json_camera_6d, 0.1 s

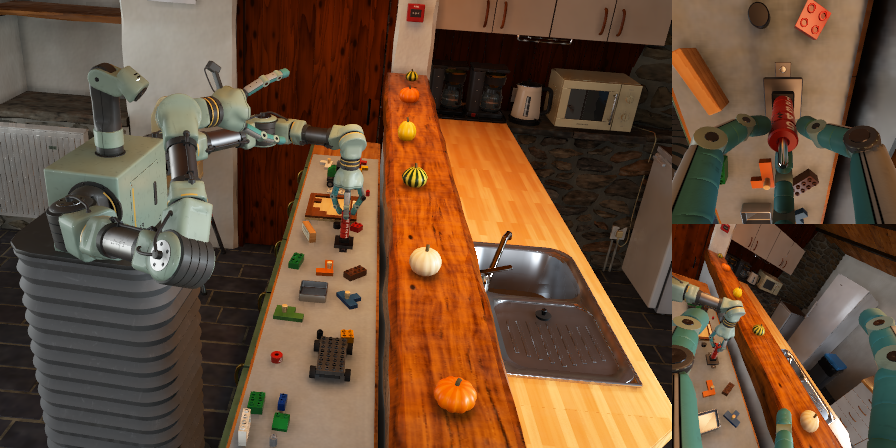R -146 -258 1377, 63 -24 74, 77 29 -57, 142, tips 0 -82 147, 71 41 147, -71 41 147. L 33 -38 2012, -6 90 44, 89 -15 42, 29, tips 0 22 147, 19 -11 147, -20 -11 147. Base. Camera 960, 6 -90 -44
{"right": {"position": [-0.146, -0.258, 1.377], "rotation": [0.081, -0.927, -0.366, 0.771, 0.291, -0.566], "gripper": 0.142, "thumb": [0.000, -0.082, 0.147], "index": [0.071, 0.041, 0.147], "middle": [-0.071, 0.041, 0.147]}, "left": {"position": [0.033, -0.038, 2.012], "rotation": [-0.443, -0.415, 0.795, 0.895, -0.148, 0.422], "gripper": 0.029, "thumb": [0.000, 0.022, 0.147], "index": [0.019, -0.011, 0.147], "middle": [-0.020, -0.011, 0.147]}, "base": [0.000, 0.000, 0.000]}

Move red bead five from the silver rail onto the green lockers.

{"right": {"position": [-0.146, -0.257, 1.377], "rotation": [0.080, -0.927, -0.367, 0.771, 0.290, -0.566], "gripper": 0.142, "thumb": [0.000, -0.082, 0.147], "index": [0.071, 0.041, 0.147], "middle": [-0.071, 0.041, 0.147]}, "left": {"position": [0.033, -0.038, 2.012], "rotation": [-0.443, -0.414, 0.795, 0.895, -0.148, 0.422], "gripper": 0.009, "thumb": [0.000, 0.017, 0.145], "index": [0.013, -0.007, 0.144], "middle": [-0.013, -0.008, 0.144]}, "base": [0.000, 0.000, 0.000]}
